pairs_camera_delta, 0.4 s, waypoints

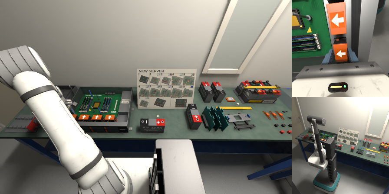R -495 137 808, 1 70 72, -2 72 -70, 46. Base. Head -90 46. Camera 737, 0 -70 -72

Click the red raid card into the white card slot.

position x=-11 y=-49 z=-51 rotation rx=-0.4 ry=-2.8 rz=-2.8 grip=-18
